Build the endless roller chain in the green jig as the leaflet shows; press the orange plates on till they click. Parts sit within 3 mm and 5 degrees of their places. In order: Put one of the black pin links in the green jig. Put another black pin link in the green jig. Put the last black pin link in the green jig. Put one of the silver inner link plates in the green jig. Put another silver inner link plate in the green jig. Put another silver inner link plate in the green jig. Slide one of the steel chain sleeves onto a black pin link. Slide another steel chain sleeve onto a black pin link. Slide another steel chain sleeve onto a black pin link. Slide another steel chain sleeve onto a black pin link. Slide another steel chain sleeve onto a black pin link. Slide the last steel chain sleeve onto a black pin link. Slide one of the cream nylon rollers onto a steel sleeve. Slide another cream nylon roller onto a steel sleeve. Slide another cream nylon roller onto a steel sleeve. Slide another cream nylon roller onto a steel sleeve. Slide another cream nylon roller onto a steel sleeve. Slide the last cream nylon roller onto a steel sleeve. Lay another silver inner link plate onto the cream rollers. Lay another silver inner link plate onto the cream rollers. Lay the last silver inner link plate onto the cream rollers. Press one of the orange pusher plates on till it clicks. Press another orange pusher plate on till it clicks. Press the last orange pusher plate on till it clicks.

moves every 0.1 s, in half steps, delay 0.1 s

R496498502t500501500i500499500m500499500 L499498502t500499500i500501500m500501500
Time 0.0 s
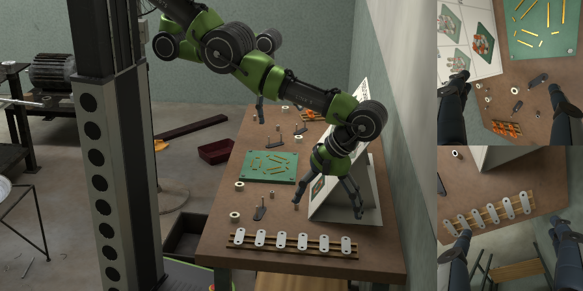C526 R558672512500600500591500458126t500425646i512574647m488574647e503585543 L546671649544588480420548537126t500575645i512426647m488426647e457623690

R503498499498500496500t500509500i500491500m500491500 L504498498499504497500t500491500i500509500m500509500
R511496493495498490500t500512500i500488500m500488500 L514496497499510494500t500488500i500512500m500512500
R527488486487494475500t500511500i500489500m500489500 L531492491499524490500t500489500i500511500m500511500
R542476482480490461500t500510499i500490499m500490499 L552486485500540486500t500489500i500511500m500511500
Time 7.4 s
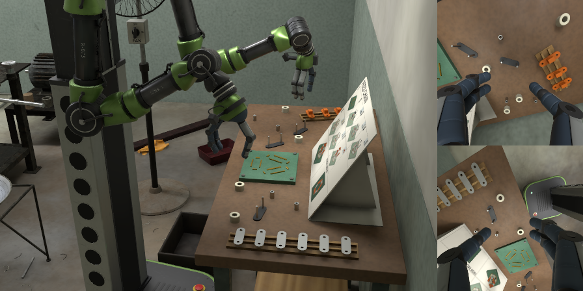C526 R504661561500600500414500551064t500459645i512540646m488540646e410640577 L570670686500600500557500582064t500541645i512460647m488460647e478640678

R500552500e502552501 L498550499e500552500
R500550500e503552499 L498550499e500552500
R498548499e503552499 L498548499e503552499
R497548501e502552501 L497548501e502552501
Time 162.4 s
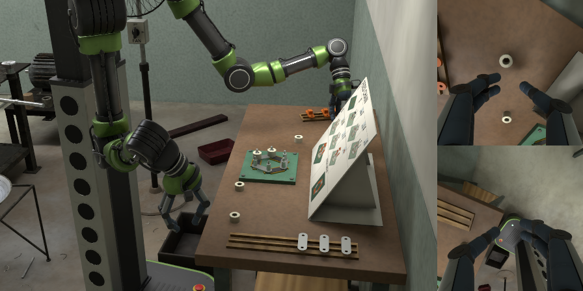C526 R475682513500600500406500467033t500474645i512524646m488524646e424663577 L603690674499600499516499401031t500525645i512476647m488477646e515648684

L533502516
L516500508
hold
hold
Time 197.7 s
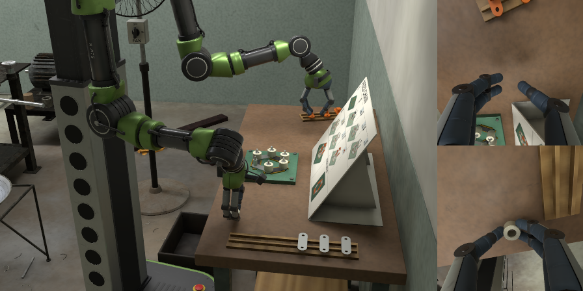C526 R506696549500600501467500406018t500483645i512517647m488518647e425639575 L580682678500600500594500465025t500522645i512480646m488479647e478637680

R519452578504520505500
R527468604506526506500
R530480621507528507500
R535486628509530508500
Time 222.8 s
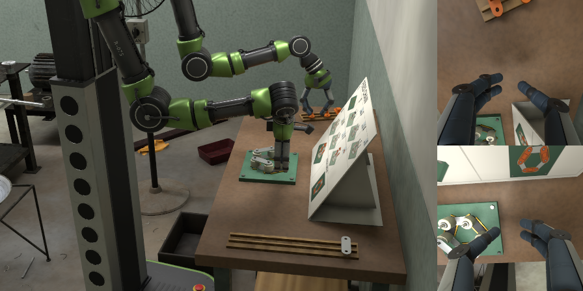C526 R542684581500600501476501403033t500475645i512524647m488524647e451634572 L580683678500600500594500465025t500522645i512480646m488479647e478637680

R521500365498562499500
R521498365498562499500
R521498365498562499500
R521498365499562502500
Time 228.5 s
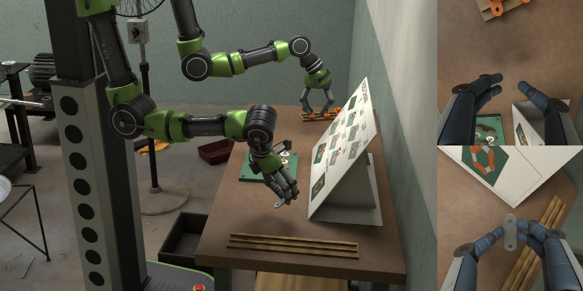C526 R538688550548587489558459430018t500482645i512518647m488516647e438637571 L580682678500600500594500465025t500522645i512480646m488479647e478637680

R471496543446398506500
R473496542445398508500
R476496542447400509500
R476496542446400511500
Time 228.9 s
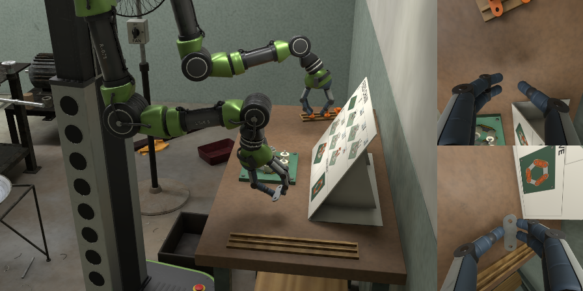C526 R533687557551586491585448491018t500482645i512518647m488516647e434638575 L580682678500600500594500465025t500522645i512480646m488479647e478637680

R478496546448398512500
R479498548449398513500
R481496552450398516500
R482496555454398521500
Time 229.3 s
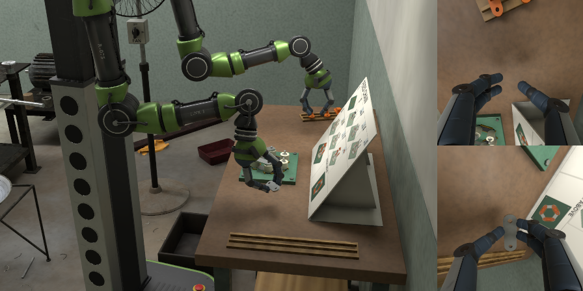C526 R530687566549587495574461555018t500482645i512518647m488516647e429639576 L580683678500600500594500465025t500522645i512480646m488479647e478637680

R486494560460396527500
R493494564466398535500
R501496569471398543500
R510496577475400548500
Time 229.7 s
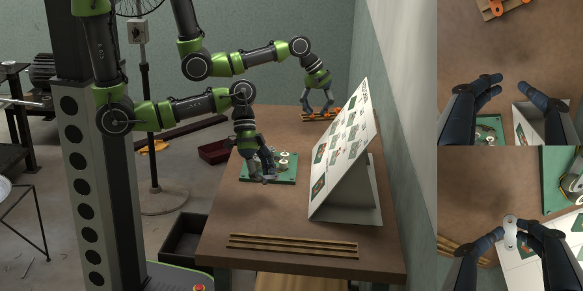C526 R528686576535594500530489595018t500482645i512518647m488516647e430638577 L580682678500600500594500465025t500522645i512480646m488479647e478637680

R520496585480400551500
R531496593484396544500
R543496600489392533500
R549498599493388519500
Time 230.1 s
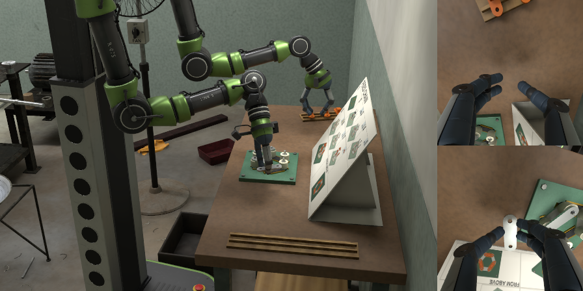C526 R531686591507600501471501596018t500482645i512518647m488516647e442637582 L580683678500600500594500465025t500522645i512480646m488479647e478637680

R549498595497388508500
R547498586499388502500
R544500580501392498500
R539504569501406498500
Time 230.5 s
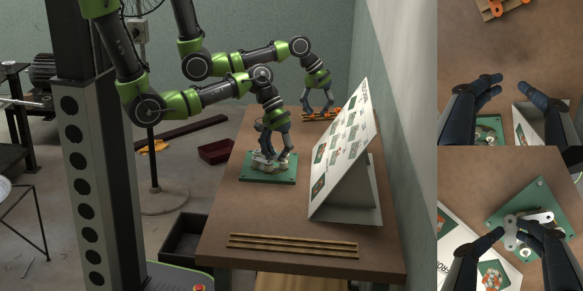C526 R540686607500600499418500557018t500482645i512518647m488516647e446635585 L580683678500600500594500465025t500522645i512480646m488479647e478637680

R530508557503422499500
R522512537503446499500
R510516518504468498500
R501514506
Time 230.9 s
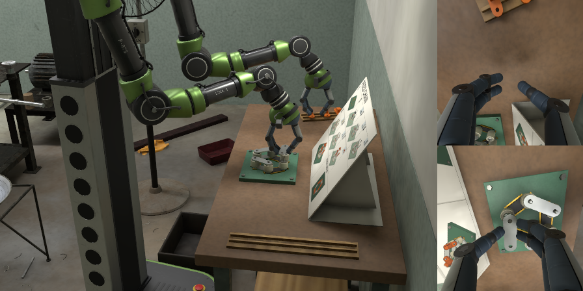C526 R545688616500600499402500519018t500482645i512518647m488516647e448635586 L580683678500600500594500465025t500522645i512480646m488479647e478637680

R496508500501496498500
hold
hold
R498498499
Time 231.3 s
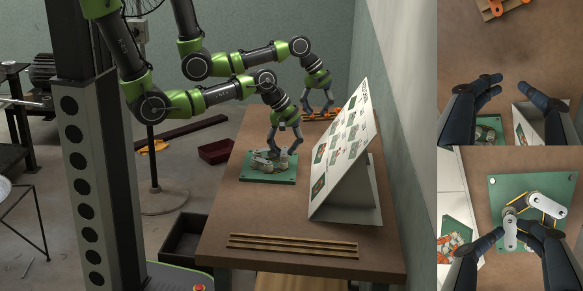C526 R546690617501600500401501513018t500482645i512518647m488516647e448635586 L580683678500600500594500465025t500522645i512480646m488479647e478637680

hold
R499498494502498501500
R499498490502496501500
R496500491
R497502493
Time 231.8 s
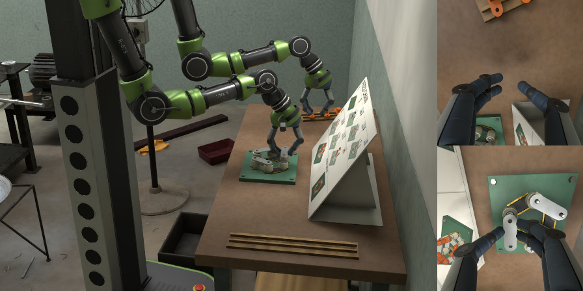C526 R546690616500600500401500512018t500482645i512518647m488516647e448635586 L580683678500600500594500465025t500522645i512480646m488479647e478637680

R497506498500498500500
R498508499
R498510499
R498510499
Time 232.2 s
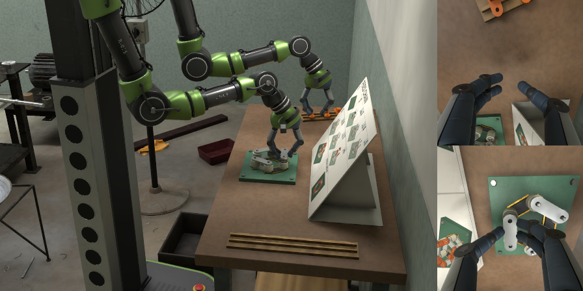C526 R546691616500600500401500511018t500482645i512518647m488516647e448635586 L580683678500600500594500465025t500522645i512480646m488479647e478637680

hold
hold
hold
hold
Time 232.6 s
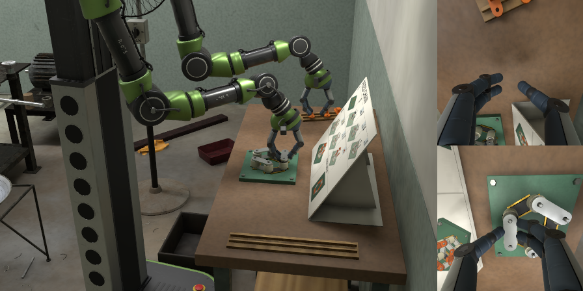C526 R546692616500600500401500511018t500482645i512518647m488516647e448635586 L580683678500600500594500465025t500522645i512480646m488479647e478637680

Rt500504499i500496499m500497499 L503500507500498500500
Rt500501500i500499500m500499500 L512502519500496500500
Rt500498500i500502500m500502500 L528506539500490500500
Rt500497500i500503500m500503500 L541508559500482500500
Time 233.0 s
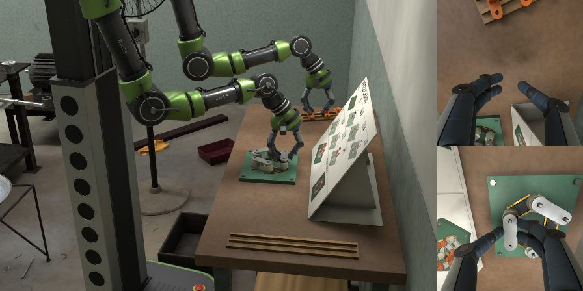C526 R546692616500600500401500511020t500481646i512519647m488517647e448635586 L582683681500600500594501467025t500522645i512480646m488479647e480637680

Rt500496500i500504500m500504500 L556512580500474500500
R498496499t500495500i500505500m500507500 L566514594500468500500
R497486501m500505500 L573516602501464498500
R495474497t500497500 L573516602501464498500
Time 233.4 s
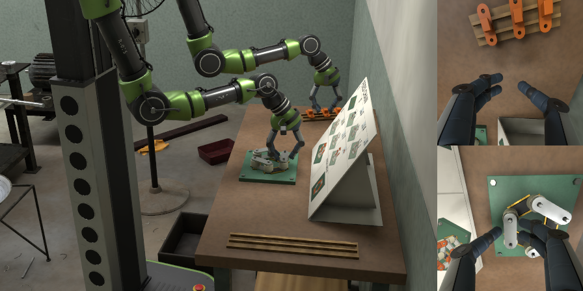C526 R546692616500600500401500511029t500477646i512523647m488522647e448635586 L591686694499600500598501481025t500522645i512480646m488479647e488635683

R485462486500504500500 L569516600501466498500
R469456471500508500500 L565514593501468498500
R446464447500516500500 L556512580501474498500
R424476426500522500500t500503500i500496500m500497500 L544508565501478498500
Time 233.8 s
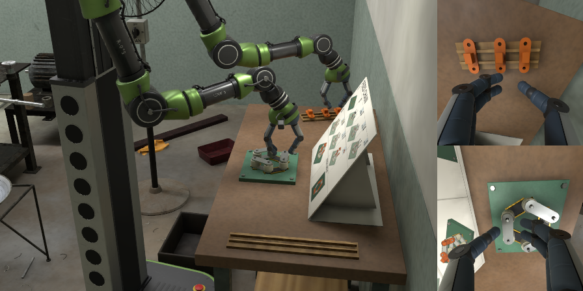C526 R542685612500600500401500515033t500475646i512525647m488524647e444636584 L605689712499600499600501503025t500522645i512480646m488479647e504629690

R410486410500526500500t500504499i500496499m500496499 L531504545501486498500
R406492405500530500500t500503500m500497500 L520502529501492498500
R404494404499530502500t500503499i500497499m500497499 L508500514501496498500
R406496405497532501500t500500501i500499500m500499500
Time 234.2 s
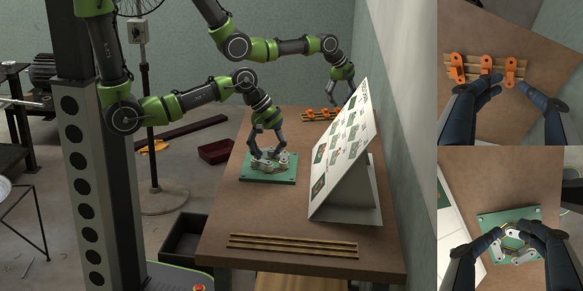C526 R527683597500600501405500531026t500478645i512521646m488521647e427639577 L610690719500600499600500509025t500522645i512480646m488479647e510625693

R408494409497530501500m500501500
R412496414497528501500t500499500m500501500
R425496424499522502500
R438498437500516500500
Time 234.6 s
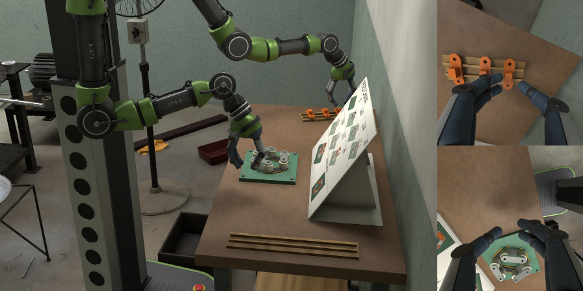C526 R512683582500600500412500547026t500478645i512521646m488521646e412638574 L610690719500600500600500510025t500522645i512480646m488479647e510625693

R455498455500510500500
R469498471500506500500
R483498485
hold
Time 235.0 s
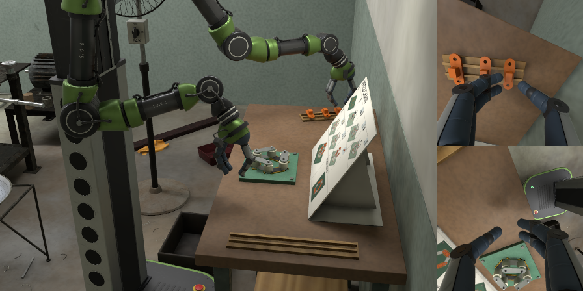C526 R506682576500600500414500551026t500478645i512521646m488521646e405637574 L610690719500600500600500510025t500522645i512480646m488479647e510625693

hold
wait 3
L498496496
hold
hold
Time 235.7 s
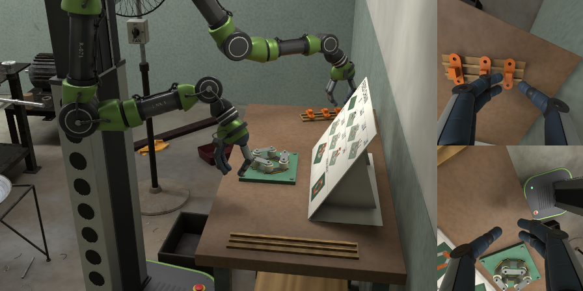C526 R506682576500600500414500551026t500478645i512521646m488521646e405637574 L610690719500600500600500510025t500522645i512480646m488479647e510625693

L497498498
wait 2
L496504500
L493514500500502500500
L492526502
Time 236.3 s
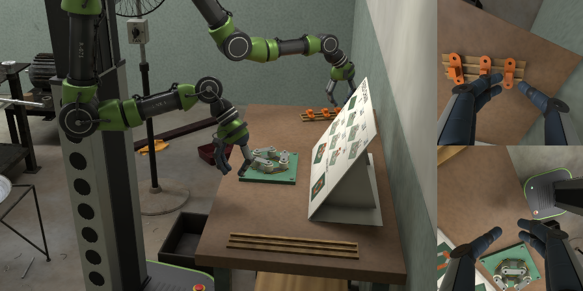C526 R506682576500600500414500551026t500478645i512521646m488521646e405637574 L610691719500600500600500509025t500522645i512480646m488479647e509625693

L493532503
L494530501500502500500
L496520502t500496500i500504500m500505500
L497510501t500495500m500506500
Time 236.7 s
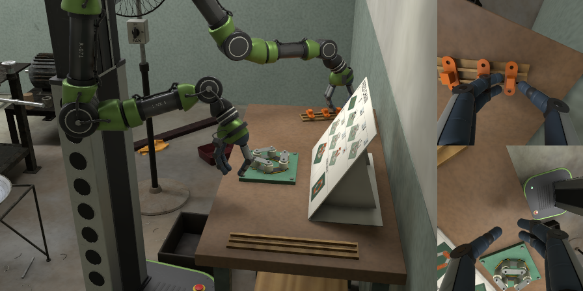C526 R506682576500600500414500551026t500478645i512521646m488521646e405637574 L609696719500600500600500508025t500522646i512480646m488479647e510625693

L498502499500498500500t500495500i500505500m500506499
Lt500495500i500505500m500506499
Lt500495500i500505500m500506500
Lt500495500i500505500
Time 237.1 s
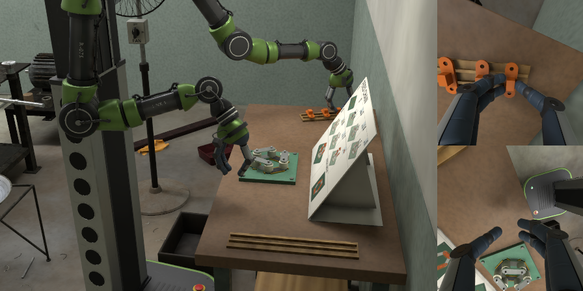C526 R506682576500600500414500551026t500478645i512521646m488521646e405637574 L609697719500600500600500509012t500515646i512486647m488487647e510625693

L496498500501498498500t500499500i500501500m500501500
Lt500496498i500502499m500503498
Lt500493496i500505497m500505497
L498498499i500505498
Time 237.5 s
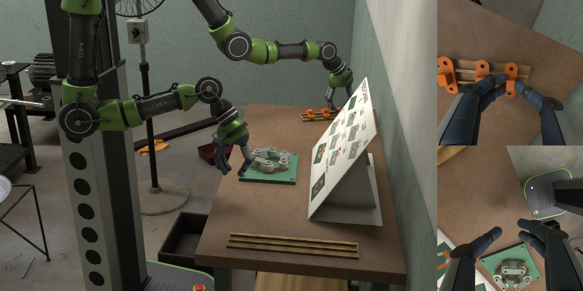C526 R506682576500600500414500551026t500478645i512521646m488521646e405637574 L609697719500600500600500510010t500514645i512487646m488487647e510625693

Lt500493497m500506498
hold
L498494499t500494498
L497484498
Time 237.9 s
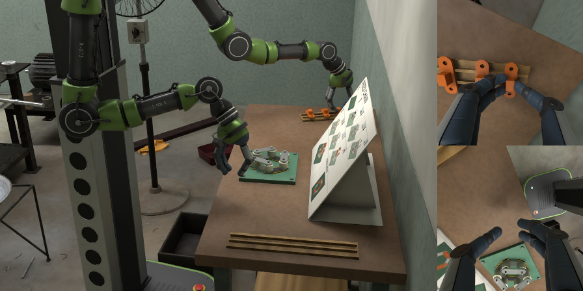C526 R506682576500600500414500551026t500478645i512521646m488521646e405637574 L609697719500600500600500510010t500514645i512487646m488487646e510625693

L495472497
L484460480500506500500
L472452459500514500500
L453460428500524500500
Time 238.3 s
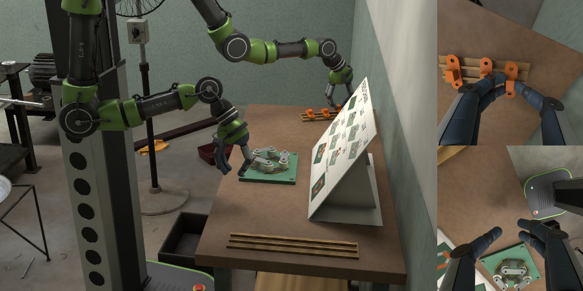C526 R506682576500600500414500551026t500478645i512521646m488521646e405637574 L607692717500600500600500507010t500514645i512487646m488487647e506627692

L437472404500530500500
L428484389499536502500
L424488384499540502500
L424490384500542500500
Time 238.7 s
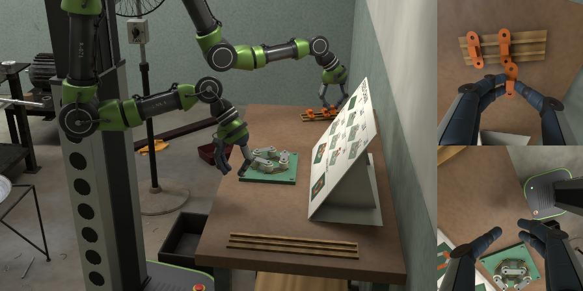C526 R506682575500600500414500551026t500478645i512521646m488521646e405637574 L596688699500600500599500487010t500514645i512487646m488487647e494633685

L422492383500542500500
L424492381500544500500
L424492384499546502500
L424492384499546502500
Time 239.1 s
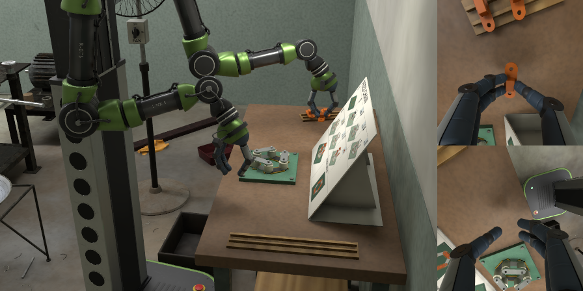C526 R506682575500600500414500551026t500478645i512521646m488521646e405637574 L583687679500600501593500462010t500514645i512487646m488487647e481637680

L424492384499546502500
L424492384499546502500
L424492384497546501500
L424492384497546501500
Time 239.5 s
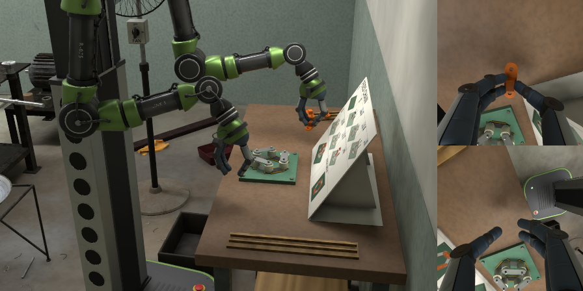C526 R506682575500600500414500551026t500478645i512521646m488521646e405637574 L572686662500600501581501441010t500514645i512487646m488487647e473638679

L424492384497546501500
L422492383499546502500
L424492384500544500500
L424492384500544500500
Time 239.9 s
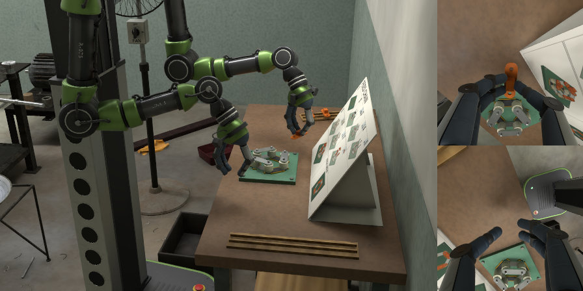C526 R506682575500600500414500551026t500478645i512521646m488521646e405637574 L558685639500600501559501419010t500514645i512487646m488487647e465639679

L426492385497542501500
L426492388497538501500
L430494393497534501500
L440498408499528502500
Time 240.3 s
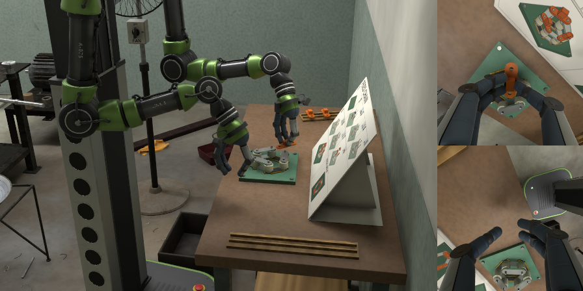C526 R506682575500600500414500551026t500478645i512521646m488521646e405637574 L545683620501600501538501408010t500514645i512487646m488487647e464639679

L453504428499522502500
L469512455499514502500
L484516476
hold
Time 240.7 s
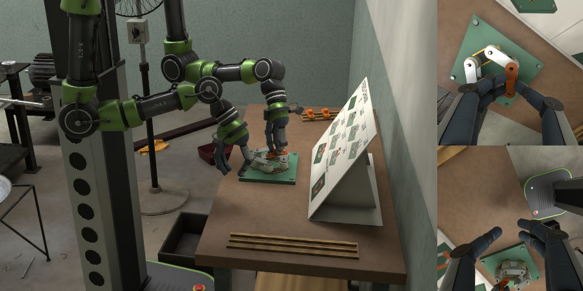C526 R506682575500600500414500551026t500478645i512521646m488521646e405637574 L539685610500600501529501404010t500514645i512487646m488487647e465639678

L498506499498502499500
hold
hold
hold
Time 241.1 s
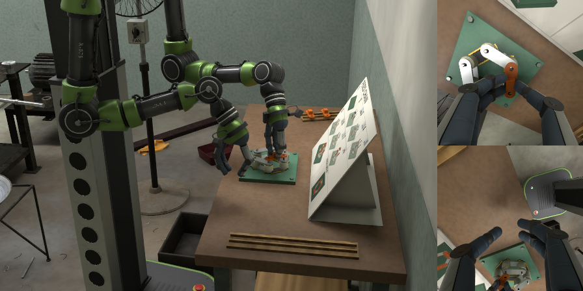C526 R506682575500600500414500551026t500478645i512521646m488521646e405637574 L539686609500600500528500404010t500514645i512487646m488487647e465639678

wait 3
L501500503
hold
hold
Lt500495499i500506498
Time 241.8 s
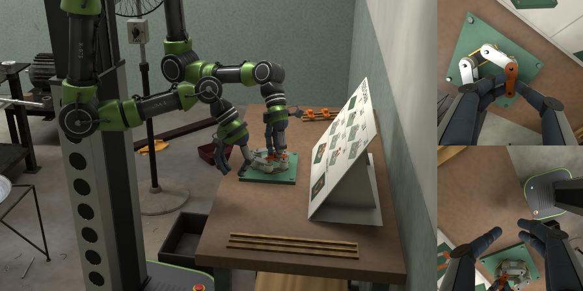C526 R506682575500600500414500551026t500478645i512521646m488521646e405637574 L539686610500600500528500404010t500514645i512487646m488487647e465639678

L497498501
hold
hold
L497500501
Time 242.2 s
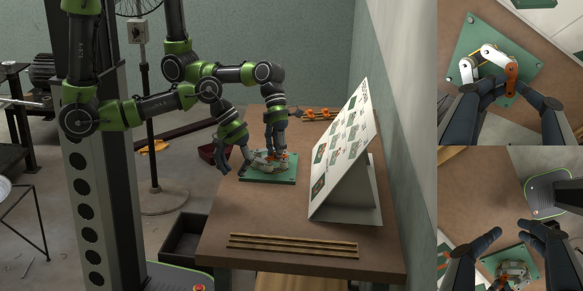C526 R506682575500600500414500551026t500478645i512521646m488521646e405637574 L539686610500600500528500404010t500515646i512487646m488488646e465639678

L496504502
L496508502499502502500
L497512501
L499512502
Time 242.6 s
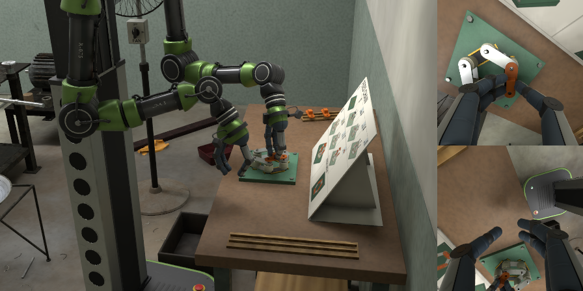C526 R506682575500600500414500551026t500478645i512521646m488521646e405637574 L539687610500600500527500404010t500515646i512487646m488488646e465639678

L498510499500500500500
hold
L497500501
hold
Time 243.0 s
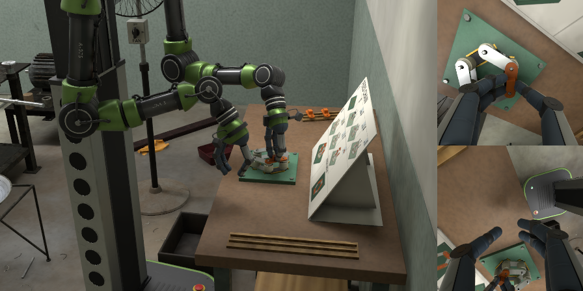C526 R506682575500600500414500551026t500478645i512521646m488521646e405637574 L539689610500600500527500404010t500515646i512487646m488488646e465639678

hold
L499502502t500488495i500509496m500510496
L499508502t500480491i500515494m500515493
L497512501t500477489i500517493m500518492
L497516501i500517493
L497520501
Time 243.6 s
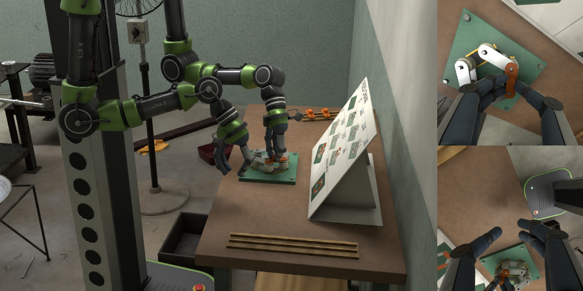C526 R505682575500600500414500551026t500478645i512521646m488521646e405637574 L539689610500600500527500404008t500513645i512488646m488489646e465639678

L499524502
L499528502t500478488m500517493
L499532502
L497536501
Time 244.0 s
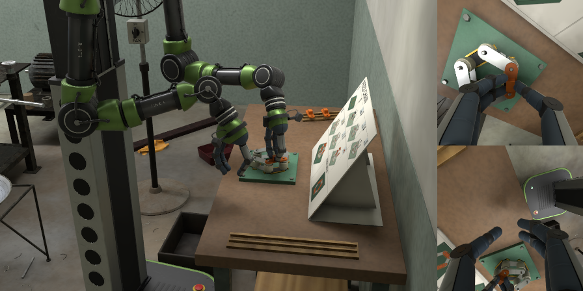C526 R505682576500600500414500551026t500478645i512521646m488521646e405637574 L539690610500600500527500404007t500513645i512488645m488488645e465638678

L503500499500500500500
L500500500
hold
hold
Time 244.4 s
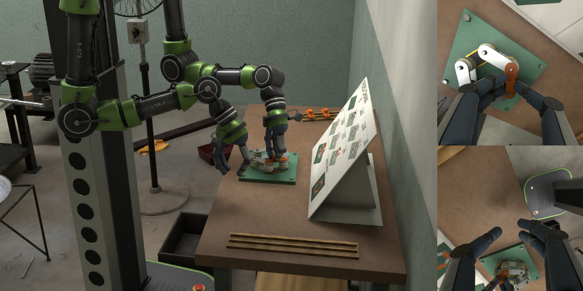C526 R505682575500600500414500551026t500478645i512521646m488521646e405637574 L539689610500600500527500404008t500513644i512488646m488488646e465639678

hold
hold
L497502501t500480491i500515494m500516494
Lt500491497i500507498m500507498
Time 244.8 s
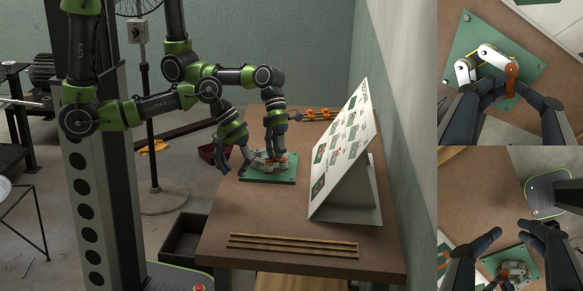C526 R505682575500600500414500551026t500478645i512521646m488521646e405637574 L539689610500600500527500404008t500513644i512488646m488488646e465639678

L497500501t500501500i500499500m500499500
Lt500501500i500498500m500498500
Lt500502499i500497500m500497500
Lt500503499i500496500m500496500
Lt500505500i500495500m500494500
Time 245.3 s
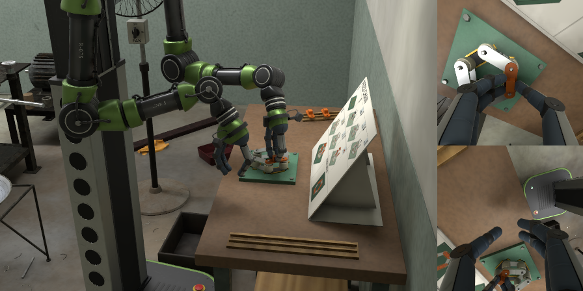C526 R506682575500600500414500551026t500478645i512521646m488521646e405637574 L539690610500600500527500404013t500516644i512485646m488486646e465639678

Lt500506501
L497488501t500503501i500497501
L500476504m500498501
L505464515500494500500
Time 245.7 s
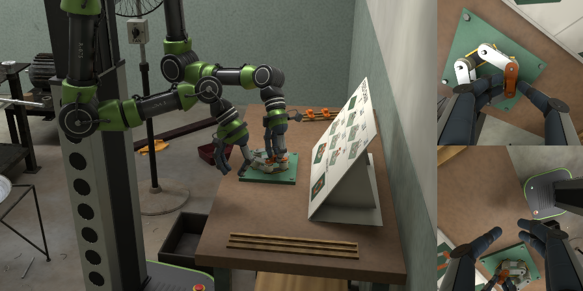C526 R506682575500600500414500551026t500478645i512521646m488521646e405637574 L539689610500600500527500404023t500521645i512481646m488481646e465639678

L514460535500488500500i500499500
L525470565502478501500
L536484593500470500500t500501500
L544498615500462500500
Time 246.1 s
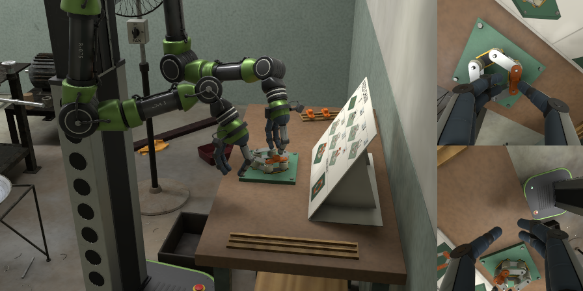C526 R506682575500600500414500551026t500478645i512521646m488521646e405637574 L542683617500600500535500406024t500521645i512480647m488480647e463639679

L548506622500458500500
L550508623502454501500
L549510625503452499500
L549510625503450499500
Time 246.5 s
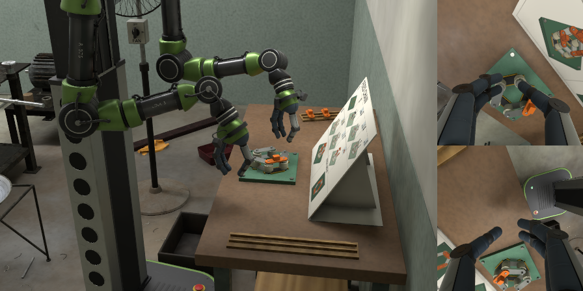C526 R506682575500600500414500551026t500478645i512521646m488521646e405637574 L550684637499600499557500418025t500522645i512479647m488480647e460639680

L549510625501450498500
L550510623501448498500
L549510625501448498500
L552510625503448499500
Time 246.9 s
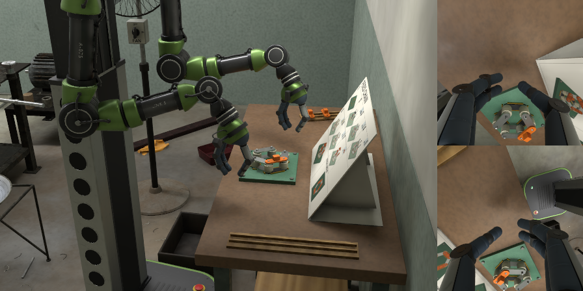C526 R506682575500600500414500551026t500478645i512521646m488521646e405637574 L559686658499600499579500439025t500522645i512479647m488480647e460639680

L551510626503448499500
L552510625503448499500
L550510623503450499500
L550510623503452499500
